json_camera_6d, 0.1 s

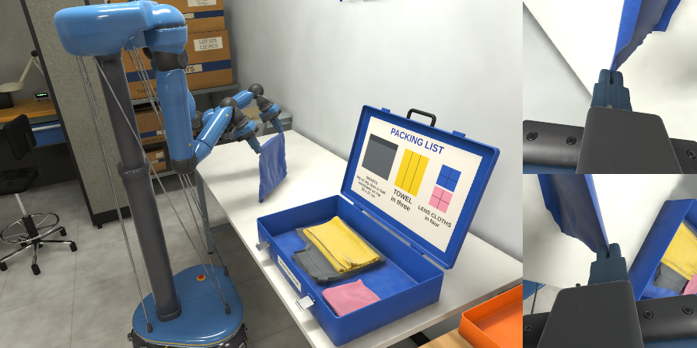R -13 -105 1558, 54 78 32, 77 -29 -57, 2. L 94 -217 1774, 54 78 32, -77 29 57, 2. Base. Camera 850, -7 -90 -43
{"right": {"position": [-0.013, -0.105, 1.558], "rotation": [0.352, -0.553, 0.755, 0.767, -0.291, -0.571], "gripper": 0.002}, "left": {"position": [0.094, -0.217, 1.774], "rotation": [-0.353, 0.555, -0.753, -0.767, 0.289, 0.572], "gripper": 0.002}, "base": [0.000, 0.000, 0.000]}

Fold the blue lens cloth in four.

{"right": {"position": [0.009, -0.099, 1.550], "rotation": [0.363, -0.542, 0.758, 0.772, -0.280, -0.570], "gripper": 0.000}, "left": {"position": [0.117, -0.212, 1.767], "rotation": [-0.356, 0.545, -0.759, -0.775, 0.281, 0.565], "gripper": 0.004}, "base": [0.000, 0.000, 0.000]}
